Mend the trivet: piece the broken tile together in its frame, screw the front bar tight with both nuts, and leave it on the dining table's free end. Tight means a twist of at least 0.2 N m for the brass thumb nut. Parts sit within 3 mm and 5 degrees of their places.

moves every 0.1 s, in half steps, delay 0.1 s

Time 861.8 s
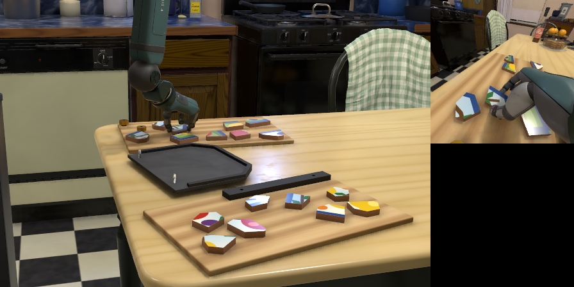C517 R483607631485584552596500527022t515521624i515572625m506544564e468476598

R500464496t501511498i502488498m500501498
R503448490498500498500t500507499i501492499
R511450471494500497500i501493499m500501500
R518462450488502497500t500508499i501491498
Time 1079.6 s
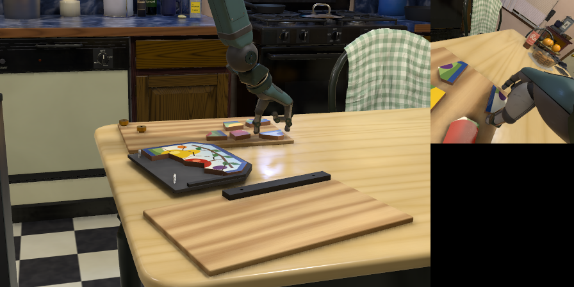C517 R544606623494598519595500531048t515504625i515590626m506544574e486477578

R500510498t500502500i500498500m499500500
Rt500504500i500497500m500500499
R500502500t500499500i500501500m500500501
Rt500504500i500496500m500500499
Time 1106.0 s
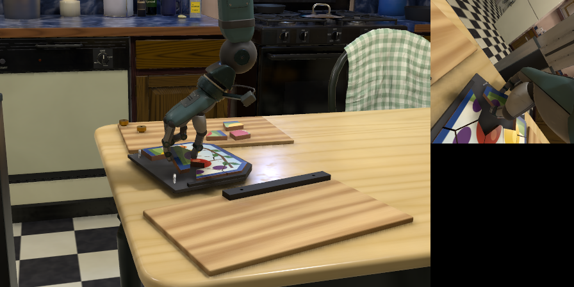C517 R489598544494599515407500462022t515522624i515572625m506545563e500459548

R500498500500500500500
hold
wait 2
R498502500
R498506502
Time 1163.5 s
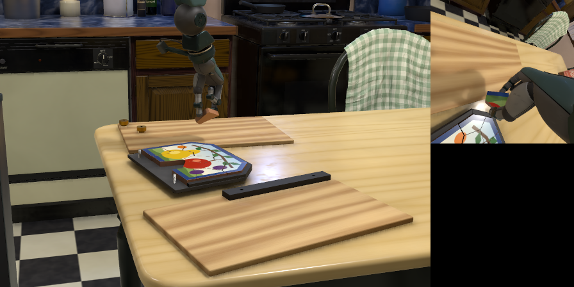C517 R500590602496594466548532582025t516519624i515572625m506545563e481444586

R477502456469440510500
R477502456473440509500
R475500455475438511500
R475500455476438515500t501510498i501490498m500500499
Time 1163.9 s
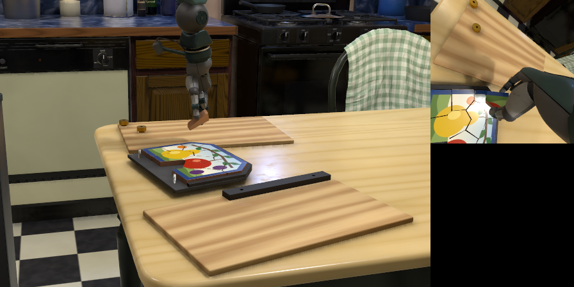C517 R495590592510585448507551586025t516519624i515572625m506545563e481443586

R476500452478438517500t501506499i500494499
R476502452482438518500t501507499i501493499
R476502450484440520500t500506499i500494499
R476500450486442522500t500505500i500496500m500500501
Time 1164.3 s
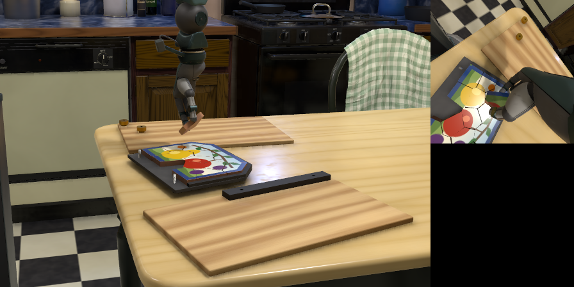C517 R491590582525579445463561570025t516519624i515572625m507545562e482444584

R476498450489442525500m500500502
R478498450491442527500i501495499
R478500450495444529500t500506499i501493498
R478500450497448528500t500504499i501494499
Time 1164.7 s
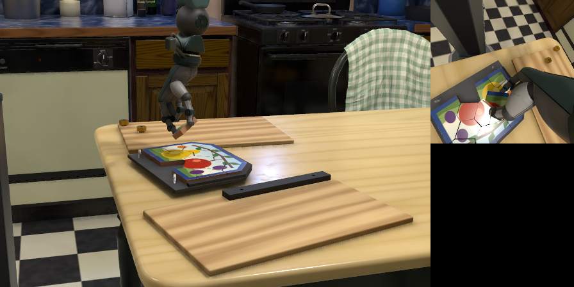C517 R486590571532582452427554543025t516519624i515573625m506545564e485445581

R478498450501450530500
R480496450504452534500i500495499m500499501
R480498450506454536500t500507499i500494499
R482500452510458535500t501508499i501493499m500500499
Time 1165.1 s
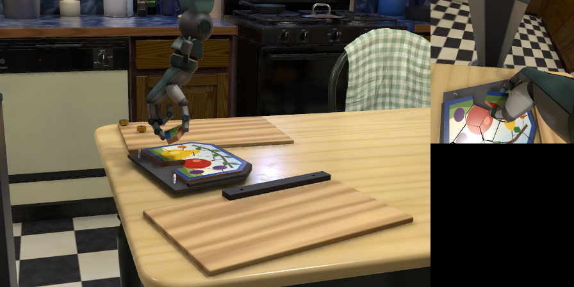C517 R482590560526590465406532513025t516518624i515572625m507544565e489447574

R482506452514462535500t500509499i501492499
R485520457516464536500t500510498i501490498
R490532465518466534500t500511498i501489497
R493530477517474526500t501507499i501493499m500500499
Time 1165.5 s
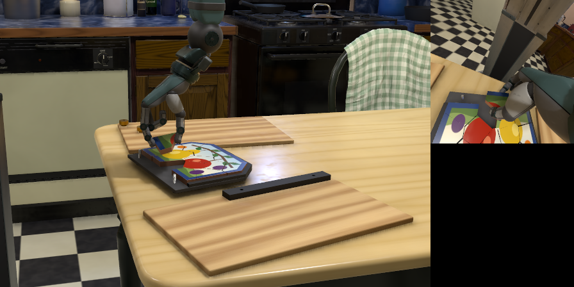C517 R478594551509598482401507489024t516519624i515572625m507545564e495454565

R497522488512484517500t501504500i501496500
R498512496505492507500t500504500m500500501
hold
Rt500507499i500493499m500500502
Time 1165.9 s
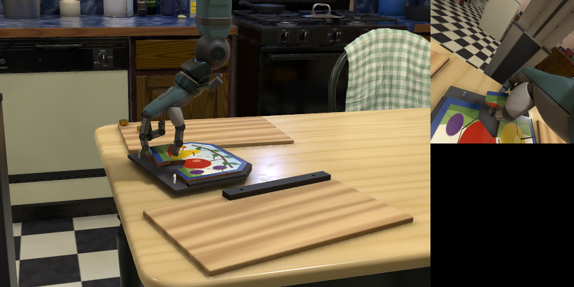C517 R478598550502599487402500482026t516518624i515573626m507545564e496458562

hold
hold
R500502500
R500506500
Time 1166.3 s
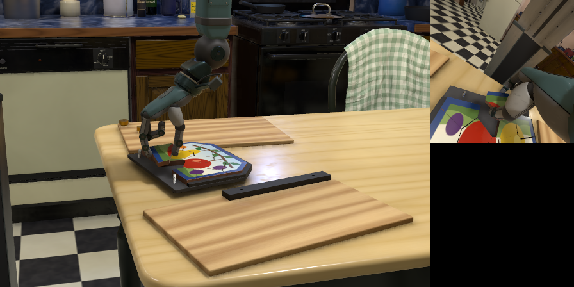C517 R478598550502599487402500482025t516519624i515572625m507545565e496458562

R500514500
R500522500
R500528500
R500528498t500505499i501495499
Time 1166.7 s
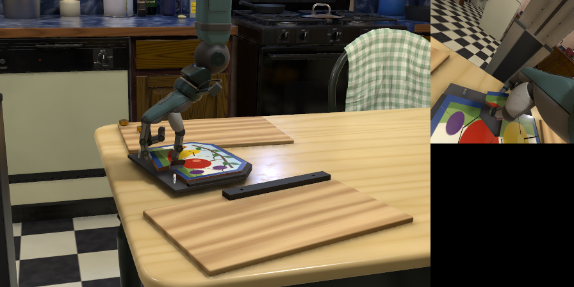C517 R478602550502599487402500482025t516519624i515572625m507545565e496463563

R500522498t500502500i500498500
R500514500t500499500i500501500
Rt500497500i500503500
Rt500495500i500505500
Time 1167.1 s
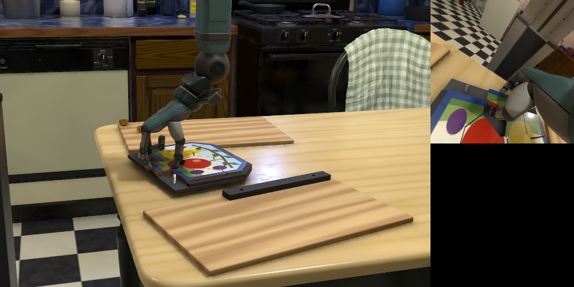C517 R478605550502599487402500482027t516517624i515574626m507545565e496466562

Rt500496500
R500500498500502500500t500499500i500503500m500499504
R500492498m500500506
R500482500m500500506
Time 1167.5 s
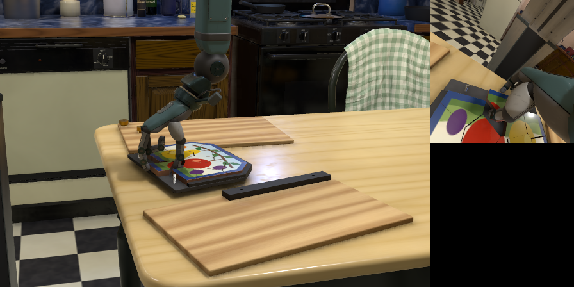C517 R478605550502599487402500482032t516514624i515578626m507544569e496465562

R500462500500500500500t499501500m500500505
R500448502498502496500
R498460500493512489500
R496482500488522479500m500500501
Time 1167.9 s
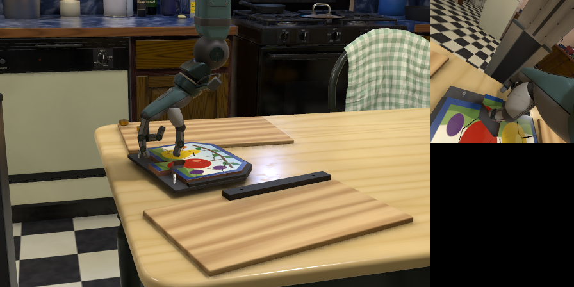C517 R478596550506599485401504486031t515515624i515578626m507544573e496456563

R496496500484534470500
R496500502484544462500
R496502502485552459500
R496502500490554461500
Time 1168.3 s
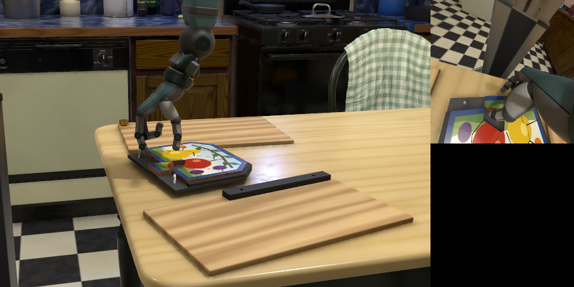C517 R477596550524592469405529515031t515515624i515578626m507544574e494452566

R498502498492556463500
R500500498496558464500
R502500498500562466500
R502502498502562466500
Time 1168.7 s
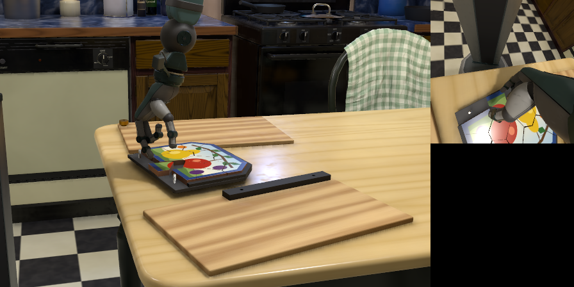C517 R478596549530583453431553549031t515515624i515578626m507544574e494450566

R502502498506564467500
R502500496509566469500
R502498496511568471500
R504498498515568472500
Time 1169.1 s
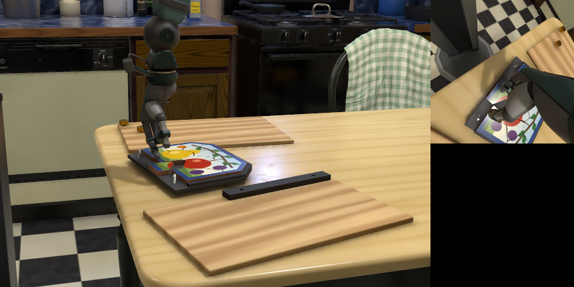C517 R478596548524580445476560576031t515515624i515578626m507544574e495450564

R504500498519568472500
R504500496521568473500
R504498496525568475500
R503496494527568475500
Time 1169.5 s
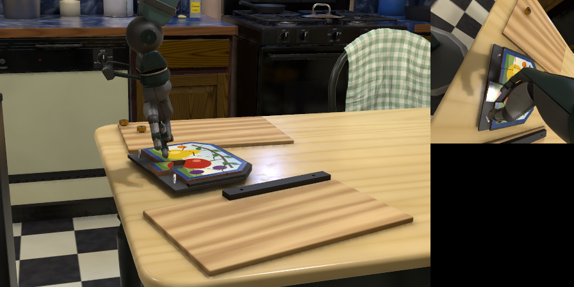C517 R478596548512585448529547584031t515515624i515578626m507544574e497454560

R501496494532568476500
R501498492534568476500
R501498492536566476500
R501498490539564475500
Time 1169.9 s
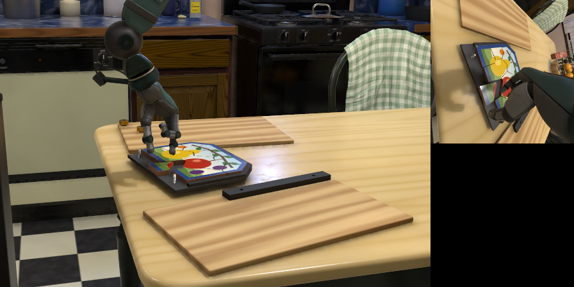C517 R478595547505594466573519565031t515515624i515579626m507544574e499462554

R499498490541564475500
R499500488544560477500
R499500488545556475500
R497502490546552477500
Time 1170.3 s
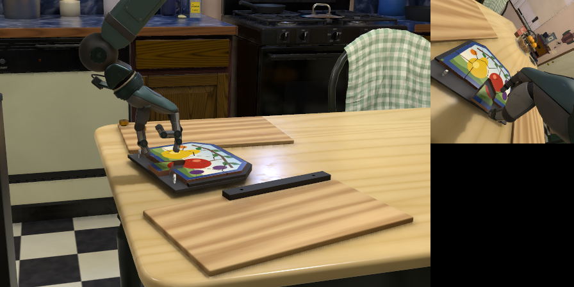C517 R478595546513599494596489527031t515515624i515579626m507544574e499476547

R497508492536538482500
R497518494523524487500
R498530496511512493500
R500536498
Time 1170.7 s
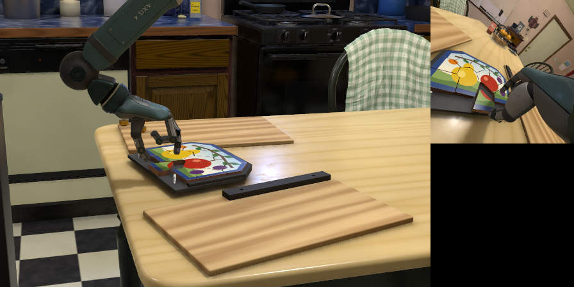C517 R478599545523597510597477503031t515515624i515579626m507544574e496488543

R500530500
R500520500
R500510500
hold
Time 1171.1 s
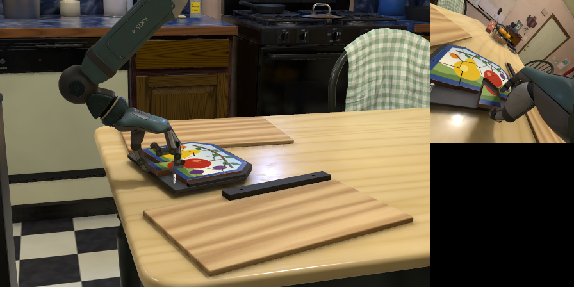C517 R478603545523597510597476503031t515515624i515579626m507544574e495492543

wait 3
R504500502
R509500505500498500500
R515500510500496500500
R522500514500496500500
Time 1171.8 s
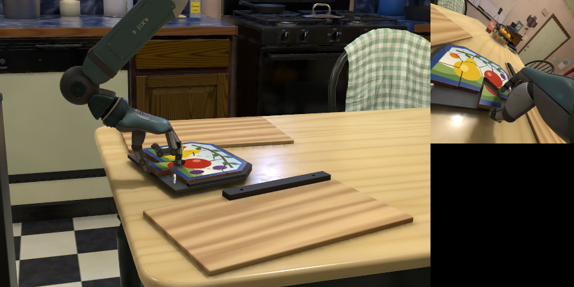C517 R479604546523597510597476504031t515515624i515579626m507544574e495490544

R526500515500496500500
R526500515500496500500
R521500512500496500500
R515500508
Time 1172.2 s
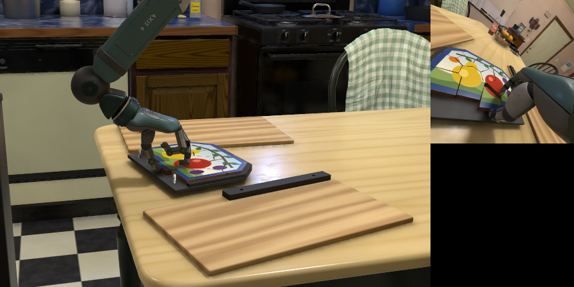C517 R485604549523597511597476508031t515515624i515579626m507544574e496487546

hold
R502498502
hold
R500500500
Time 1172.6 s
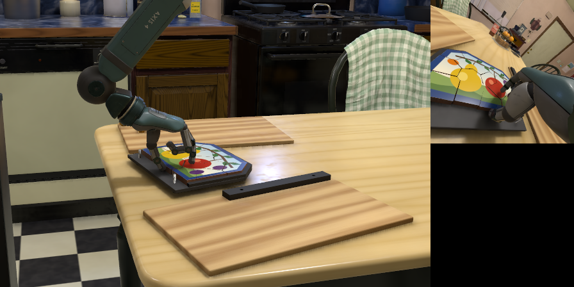C517 R486603550523597511597476508031t515515624i515579626m507544574e496486547

hold
hold
R500494500
R500484500
R502472498498500502500
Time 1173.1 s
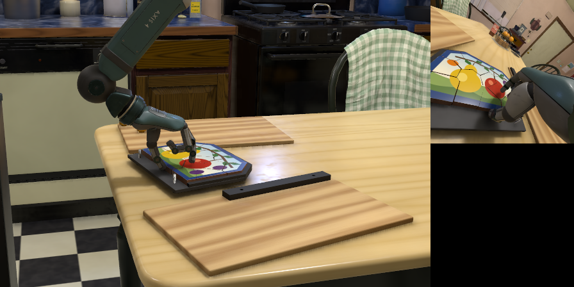C517 R486602550523597511597476508031t515515624i515579626m507544574e496485547

R509466491499504506500t500494500i500506500
R523476475496510519500
R537488458493514529500
R553496438492520535500
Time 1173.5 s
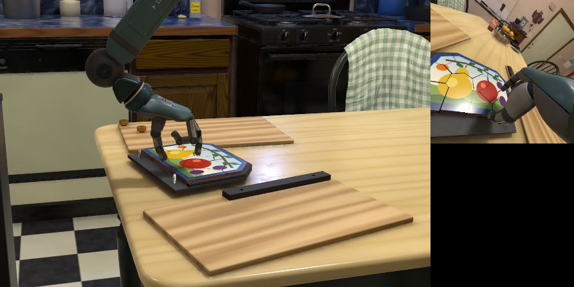C517 R490597545511599507599488503039t515510624i515584626m507544574e500472541

R562500423494522539500
R562502423495518541500
R552504430496512539500
R535504452497506528500
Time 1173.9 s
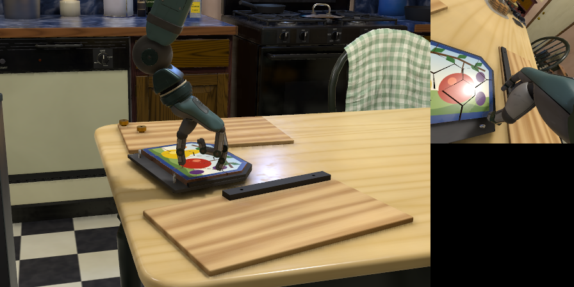C517 R502598530484599503598516489040t515509624i515584626m507544574e501455526

R519502472498502516500
R508500485499500508500
hold
hold
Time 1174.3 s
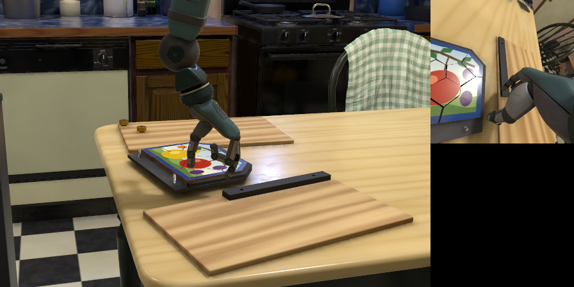C517 R504598526476597503596524489040t515509624i515584626m507544574e500453523

hold
hold
R500504500
R500506500
R500514500
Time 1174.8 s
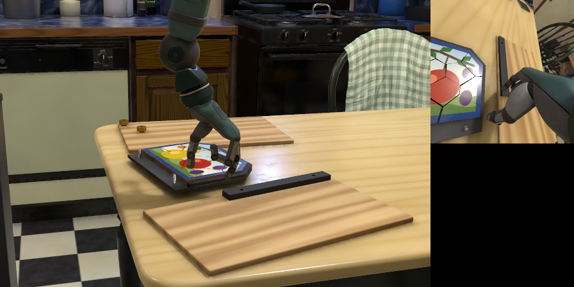C517 R504599526476597503596524489040t515509624i515584626m507544574e500453523

R502522500
R502526500
R500524500
R500516498
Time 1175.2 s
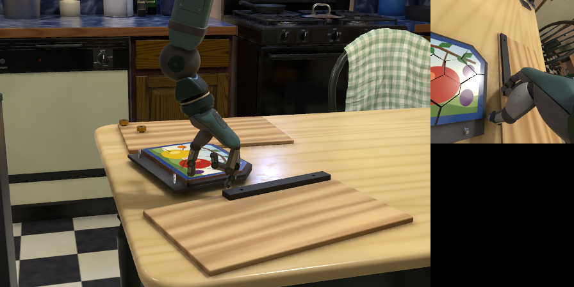C517 R504604526476597503596524489040t515509624i515584626m507544574e501458523

R500508498
R502504498
R504502496500502500500
R507500487500504500500
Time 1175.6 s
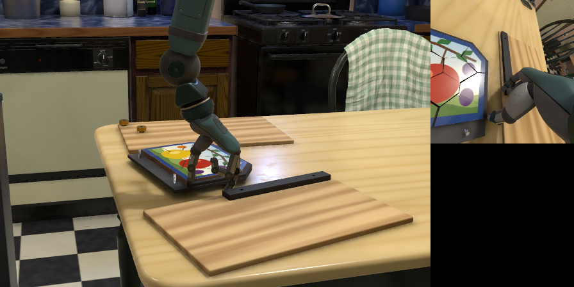C517 R505605525476597503596524488040t515509624i515584626m507544574e501460522

R512498479500506500500
R519500470500508500500i500501500
R524500461500510500500
R528500459500512500500
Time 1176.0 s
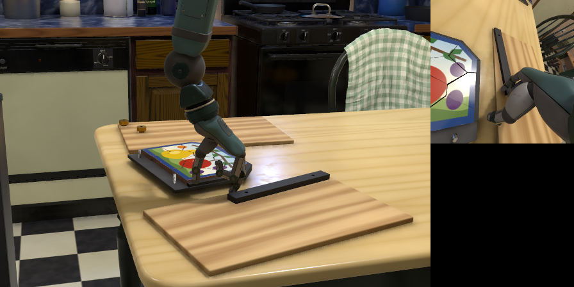C517 R508605520476597504595524483040t515509624i515583626m507544574e500459517

R530500458500510500500
R532500460500508500500i500502499
R534500460500508500500i500503499
R536500462500508500500
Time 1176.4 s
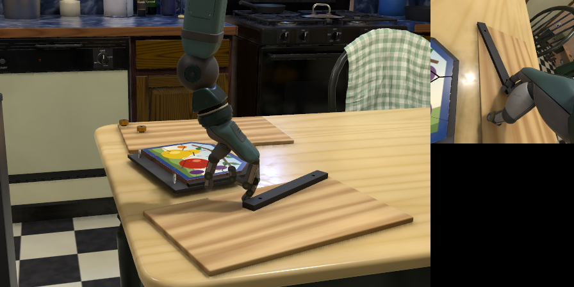C517 R515605512476597506594524476040t515509624i516583625m507544574e499459512

R538500463500506500500
R541500467500504500500i499502500
R541500469500504500500
R541500471500504498500
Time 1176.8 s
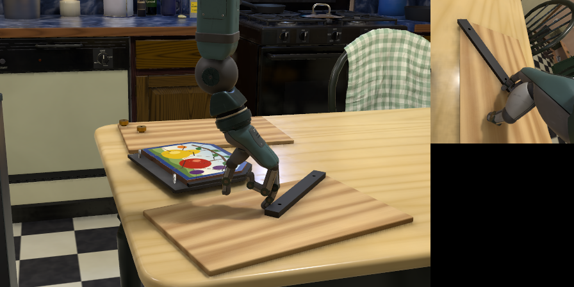C517 R523605505476597507593525473041t515509624i515585625m507544574e498459509

R543500473500504498500
R545500475i500501501
R546500479
R546500481
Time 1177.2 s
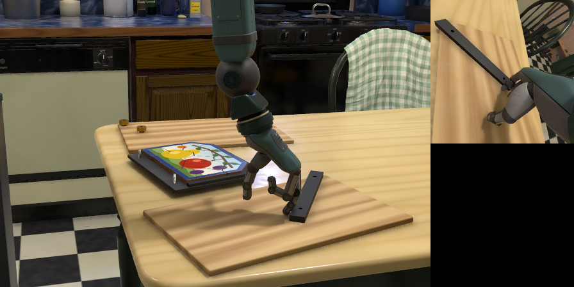C517 R533605500477597507593524471040t515509624i515585626m507544574e497461507

R548500482500500500500i500501500
R551500486
R551500488
R549500492500498500500
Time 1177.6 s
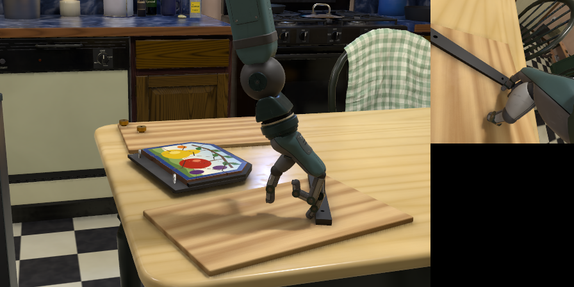C517 R544605497477597507593524471040t515509624i515584626m507544574e497465507

R548500495
R540500497
R530500499i500501499
R520500500500498498500
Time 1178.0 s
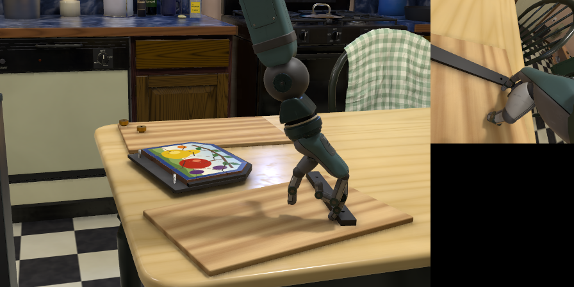C517 R552605496476597507593525472040t515509624i515584626m507544574e497469508

R510500501
R502498500i500502500
R498494500500500500500
Ri500501500
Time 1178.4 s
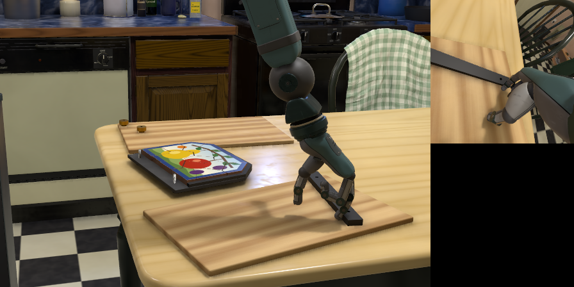C517 R553604496477597507593524473041t515509624i515585625m507544574e497469509

Ri500499500
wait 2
R502496504500498500500
R505492511498492498500
R512486531493482493500
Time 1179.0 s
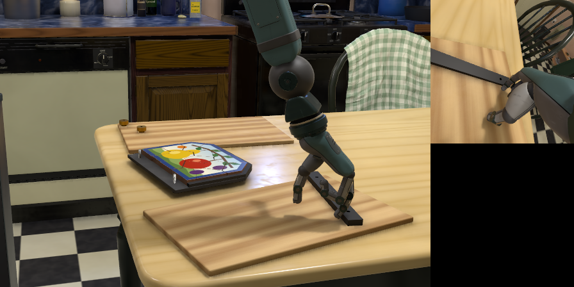C517 R553604497477597506593524474040t515509624i515585625m507544574e498468509

R518484550489472489500t500505500i500494500
R524486572486464485500
R530492585486462481500i500494500
R530496583486464479500t500504500i500495500
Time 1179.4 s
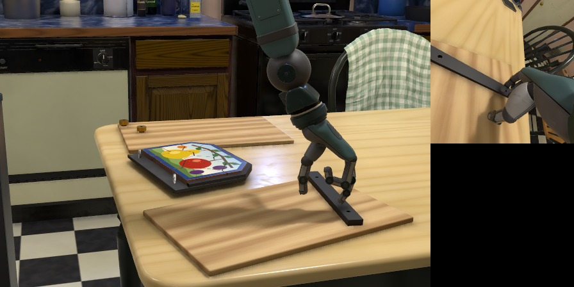C517 R558601508486599494599514493034t515513624i515579625m507544574e500465518

R522500570488470481500
R514500549490480485500t500504500
R507500529495488489500t500501500i500498500
R504500514497494494500t501505499i501494499m500500499
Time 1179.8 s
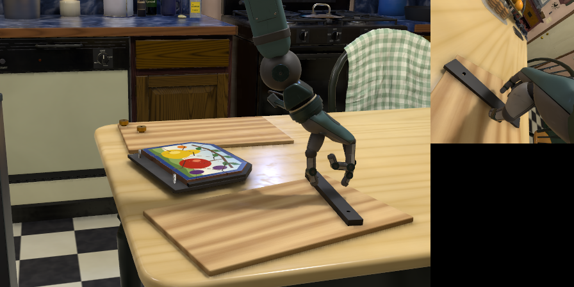C517 R563600520501599484599501512028t515517624i515575625m507544574e501466525

R503502506t500502500i500498500m499500500
Ri500502500
Rm500500501
Rt500499500
